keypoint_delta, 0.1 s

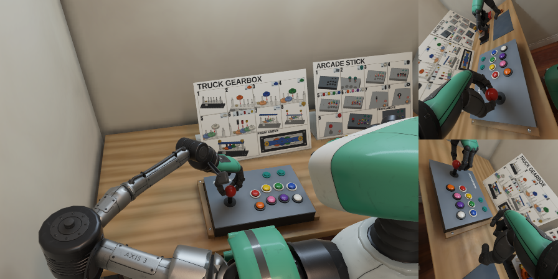R 342 664 652, -1 100 0, -78 -1 63, 29, tips 16 17 107, 16 77 107, 6 44 75, -10 40 66, -21 39 60. L 41 685 612, 0 100 -1, -82 -1 -57, 24, tips 15 -29 123, 24 -70 125, 6 -66 124, -10 -40 59, -21 -40 54. Base. Camera 789, -1 63 78, 100 2 0

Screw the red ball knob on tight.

R500500500496500503503500497t499500500i500500500m499500500r500500500l500500500 L501500500507501522493501480t503474490i498518495m501511496r500499497l500499498 B500500500
